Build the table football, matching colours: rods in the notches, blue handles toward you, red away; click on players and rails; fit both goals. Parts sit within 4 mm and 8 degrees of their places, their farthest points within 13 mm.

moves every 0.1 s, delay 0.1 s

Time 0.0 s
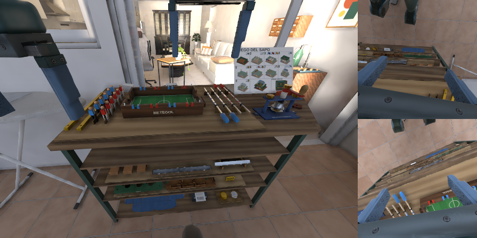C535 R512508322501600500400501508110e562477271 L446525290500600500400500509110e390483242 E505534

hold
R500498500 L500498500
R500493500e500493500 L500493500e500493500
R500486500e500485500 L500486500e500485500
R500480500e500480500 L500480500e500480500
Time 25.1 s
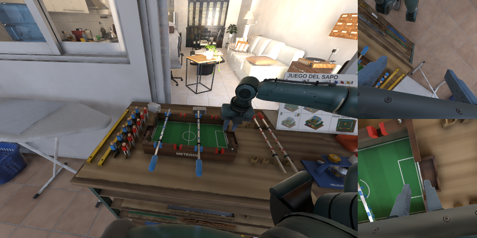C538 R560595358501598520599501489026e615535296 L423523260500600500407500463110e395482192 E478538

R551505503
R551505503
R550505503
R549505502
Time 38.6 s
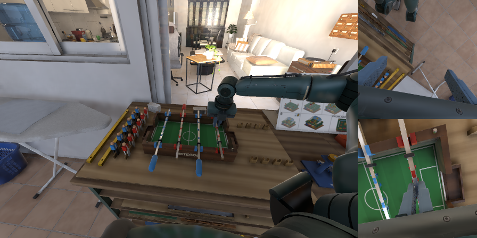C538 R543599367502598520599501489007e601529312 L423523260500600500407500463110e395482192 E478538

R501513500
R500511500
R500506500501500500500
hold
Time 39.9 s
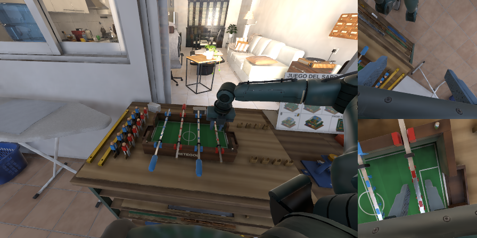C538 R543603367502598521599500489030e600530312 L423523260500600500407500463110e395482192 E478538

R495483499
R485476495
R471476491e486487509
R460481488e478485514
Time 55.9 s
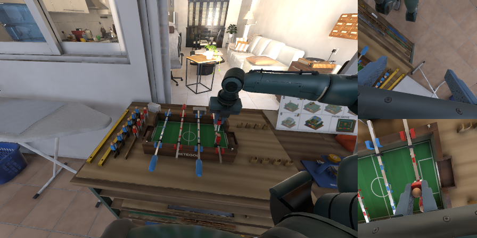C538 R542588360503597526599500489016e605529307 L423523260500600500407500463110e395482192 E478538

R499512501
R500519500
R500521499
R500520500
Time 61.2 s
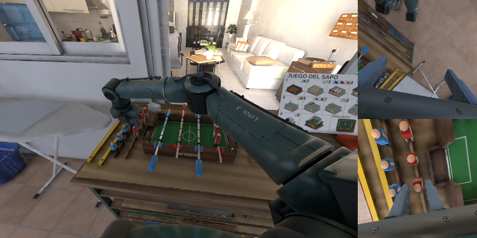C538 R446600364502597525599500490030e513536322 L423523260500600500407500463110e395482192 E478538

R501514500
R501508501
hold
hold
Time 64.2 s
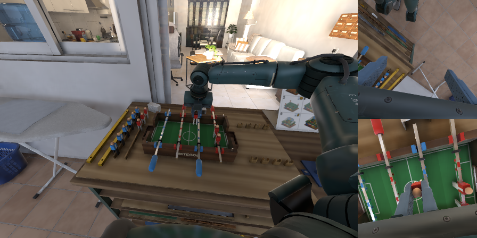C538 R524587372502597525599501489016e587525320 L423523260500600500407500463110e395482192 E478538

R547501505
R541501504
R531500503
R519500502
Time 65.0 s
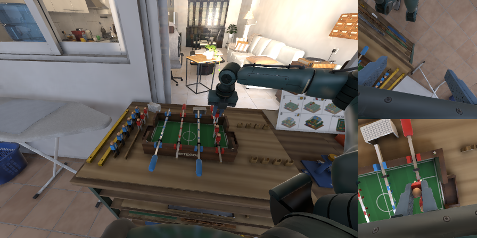C538 R543588374502597525599501489016e600528312 L423523260500600500407500463110e395482192 E478538

R500501500501500499500
R500502500
R500507500
R500516500
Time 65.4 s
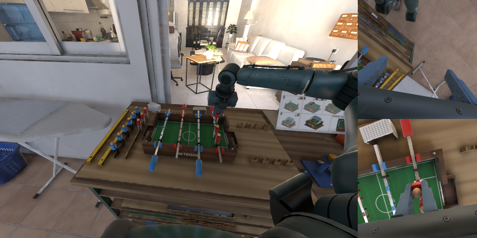C538 R544589374503597526599500489016e600529312 L423523260500600500407500463110e395482192 E478538

R500521500
R500521500501500500500e498502502
R500518500
R500515500
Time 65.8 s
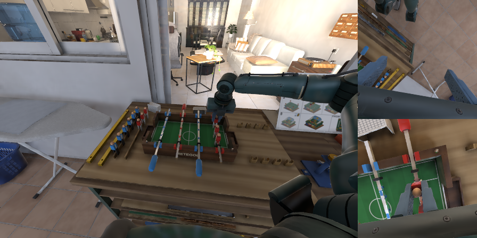C538 R544598374503596526599500489016e599530313 L423523260500600500407500463110e395482192 E478538

R500514500
R500515499
R501518499
hold
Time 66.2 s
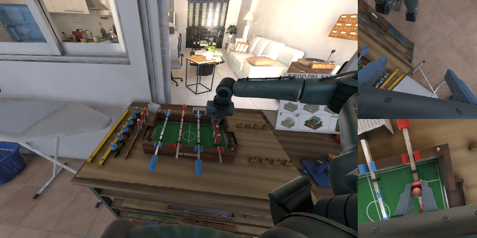C538 R544599375503596528599500489016e599531314 L423523260500600500407500463110e395482193 E478538

R500513499
R501506499
R501502499
hold
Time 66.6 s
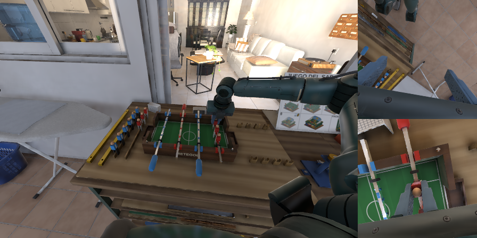C538 R544599374503596527599500489016e599531313 L423523260500600500407500463110e395482192 E478538

hold
hold
hold
R500500500500500500500
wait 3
R500500500500500500514
hold
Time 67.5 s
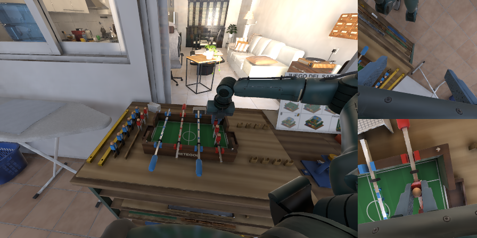C538 R544599374503596527599500489016e599531313 L423523260500600500407500463110e395482192 E478538

hold
hold
R500495500499500500500
R501484499
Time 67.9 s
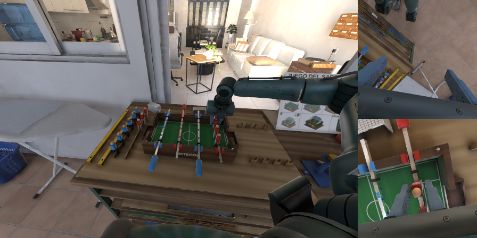C538 R544599374503596527599500489030e599531313 L423523260500600500407500463110e395482192 E478538

R497471498
R489460496
R477459493
R462474488e479485513
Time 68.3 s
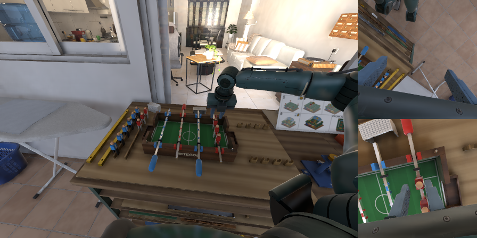C538 R539583372503596527599500489030e598527313 L423523260500600500407500463110e395482192 E478538

R452490485e471484517
R447501484
R446505484
R447507484
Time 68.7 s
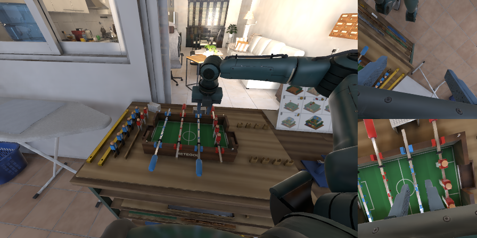C538 R520581366503596526599500489030e584522321 L423523260500600500407500463110e395482192 E478538

R447507484
R446506483e455495514
R446506483e453495511
R447506484e451500509
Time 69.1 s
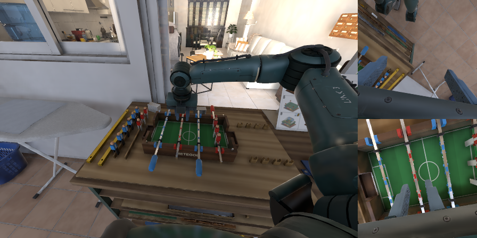C538 R497584359503596526599500489030e564520327 L423523260499600500407500463110e395482192 E478538

R447507484e451502506
R447506484e451501502
R447506483
R446506483
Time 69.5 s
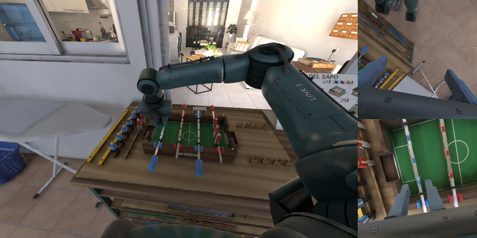C538 R471587351503596526599500489030e542521329 L423523260499600500407500463110e395482192 E478538

R446506484
R447506484e449509488
R448506484e449509484
R449506484500499501500e451509480
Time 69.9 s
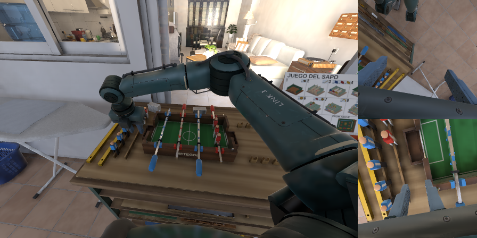C538 R450589344504596526599499488030e519525324 L423523260499600500407500463110e395481192 E478538

R454506486e455510478
R465504489
R477502493500500500500
R490501497
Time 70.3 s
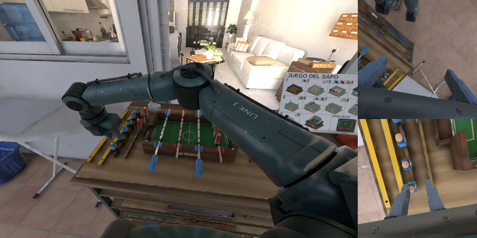C538 R432591339503597526599500489030e504529315 L423523260500600500407500463110e395481192 E478538

hold
hold
R500500501
hold
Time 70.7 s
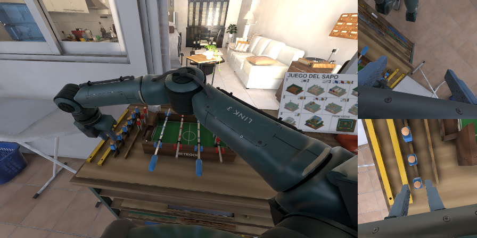C538 R431591338503597526599500489030e503529315 L423523260500600500407500463110e395481192 E478538

R499506501500501501500
R499514501500502501500
R500520501
R500522500
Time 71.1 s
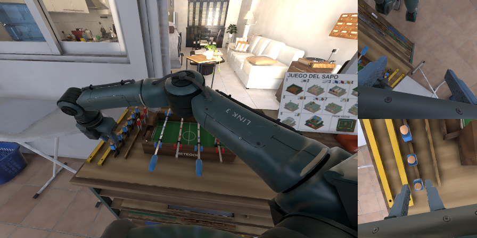C538 R430597339503597526599500487030e503532315 L423523260500600500407500463110e395482192 E478538

R500519500
R500516500
R500509500
hold
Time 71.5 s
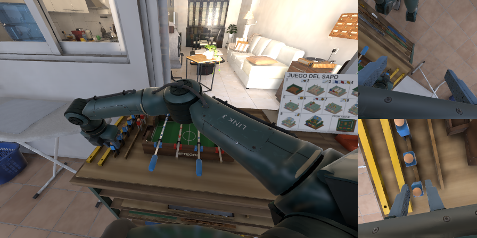C538 R430603339503597526599501487030e502536315 L423523260500600500407500463110e395482192 E478538

R500500500
hold
R500500500500500500470
hold
hold
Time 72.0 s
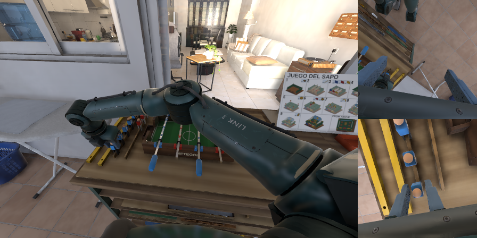C538 R430603339503597526599501487020e502536315 L423523260500600500407500463110e395482192 E478538

hold
R500499500
R500490500
R501477501e503485501
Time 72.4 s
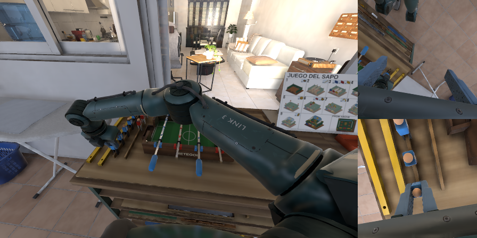C538 R431603339503597526599500487016e502536315 L423523260500600500407500463110e395482192 E478538

R507464501e510477505
R515456502e519472509
R527459503e530471514
R540468505e541474518
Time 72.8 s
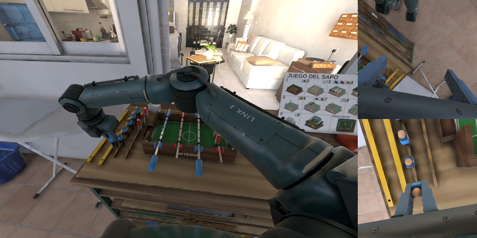C538 R437585339503596526599501487016e510524319 L423523260500600500407500463110e395482192 E478538

R549482506499500500500e549482520
R553494506e553489518
R555501506e554494515
R556503506e553496511
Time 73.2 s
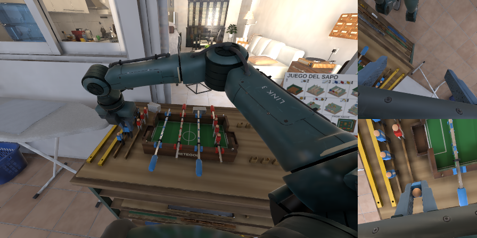C538 R456580342502597526599501488016e533518326 L423523260500600500407500463110e395482192 E478538

R556504506e553498507
R556505506e553500503
R556504506e554501499
R555504506500499499500e553501495
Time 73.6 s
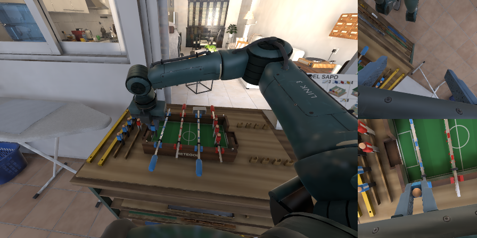C538 R481582344502597526599501488016e557518328 L423523260500600500407500463110e395482192 E478538

R555504506
R555504506
R554505506
R551506506
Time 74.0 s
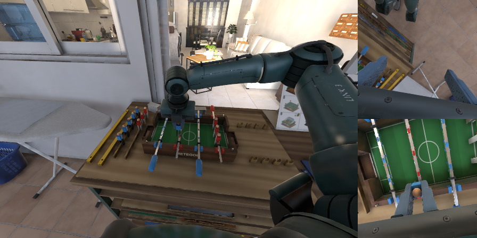C538 R505584347502597526599501489016e580521323 L423523260500600500407500463110e395482192 E478538

R540508505
R528510503
R515508501
hold
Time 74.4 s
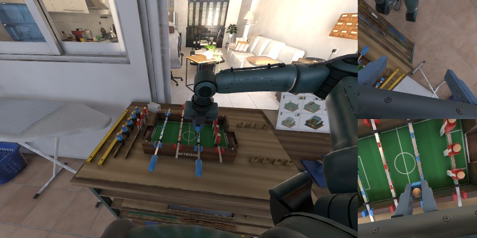C538 R520587349502597526599501489016e592525317 L423523260500600500407500463110e395482192 E478538

hold
hold
hold
R500501501
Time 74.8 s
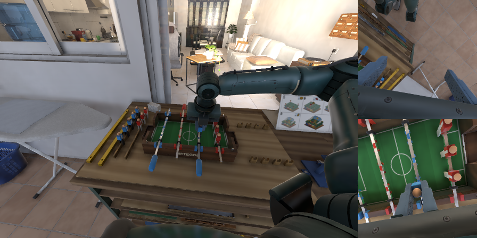C538 R521587349503597526599500488016e592525318 L423523260500600500407500463110e395482192 E478538

R499504501
R499512501e497500502
R500519500
R500521500
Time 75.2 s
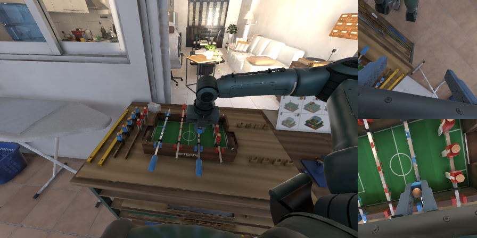C538 R520592349503597526599500488016e591526318 L423523260500600500407500463110e395482192 E478538

R500520500
R500517500
R501515500
R500514500
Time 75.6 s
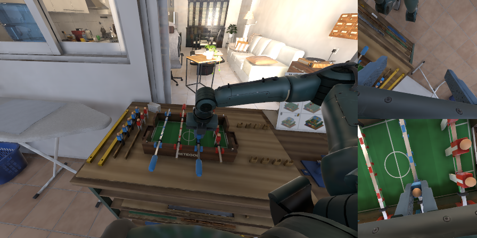C538 R520600349503597526599501488016e590529319 L423523260500600500407500463110e395482192 E478538

R500515500
R501516500
R501515499
R500508499
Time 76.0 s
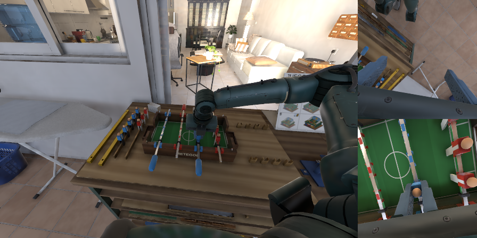C538 R520600350502596527599501488016e590529320 L423523260500600500407500463110e395482193 E478538

R500502499
R500501499
R500501499499499500500
hold
hold
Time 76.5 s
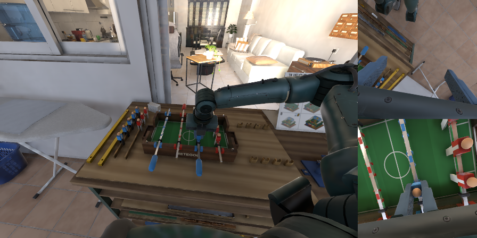C538 R520600349503596527599500488016e590529319 L423523260500600500407500463110e395482192 E478538

R500501499499500500514
hold
hold
hold
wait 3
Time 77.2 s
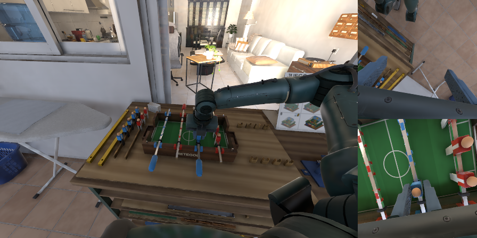C538 R520600349503597526599500489030e590529319 L423523260500600500407500463110e395482192 E478538

hold
R500497501
R500487501
R499475500
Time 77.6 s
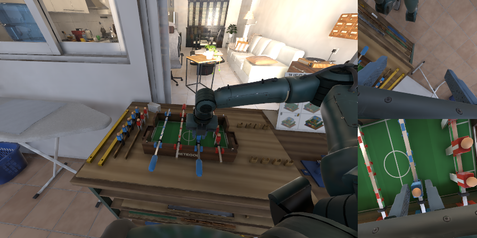C538 R520598349503597526599500489030e590528319 L423523260500600500407500463110e395482192 E478538

R493463500e495482499
R483458501
R468469502
R455485502
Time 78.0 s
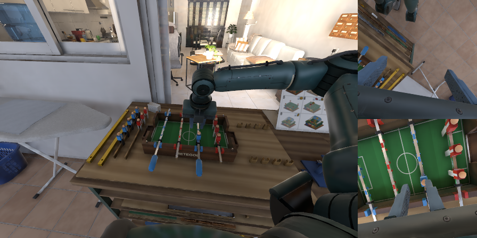C538 R510581349503597526599500489030e584521321 L423523260500600500407500463110e395482192 E478538

R448498502
R447505502e447497516
R447508501e447498512
R447508502e449500508
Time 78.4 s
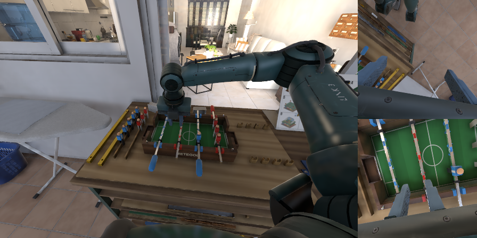C538 R490583350503597525599500488030e562519328 L423523260499600500407500463110e395482192 E478538

R447507502
R447508502
R447508502
R448508502
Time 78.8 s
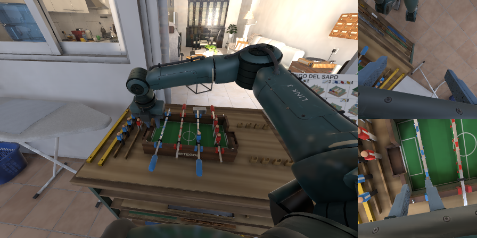C538 R467586351503597525599500488030e539522328 L423523260499600500407500463110e395482192 E478538

R448507502e447511490
R448507503e446511485
R449507503e446512480
R452508503
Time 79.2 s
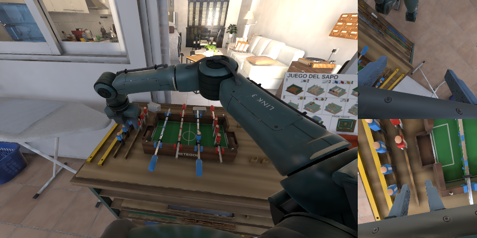C538 R444589351503597525599500488030e515527322 L423523260499600500407500463110e395482192 E478538

R463507502
R475506502
R488503502
R496501501
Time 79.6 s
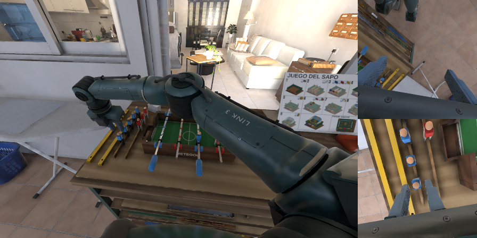C538 R432592352503597525599500488030e502533314 L423523260500600500407500463110e395482192 E478538

R500500501500500500500
hold
hold
R500508500500499500500
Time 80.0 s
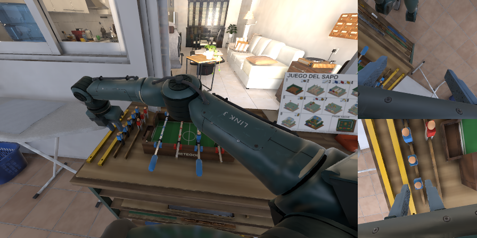C538 R432592352503597525599500489030e501533314 L423523260500600500407500463110e395482192 E478538

R500516500500498500500
R500521500
R500521500
R500519499
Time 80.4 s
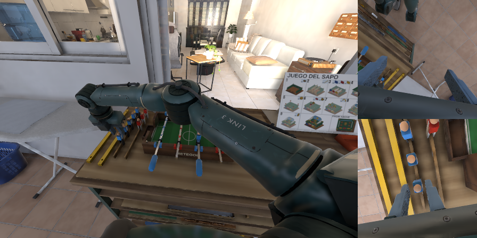C538 R432600352503597525600500490030e501537314 L423523260500600500407500463110e395482192 E478538

R500514500
R500508500
hold
hold
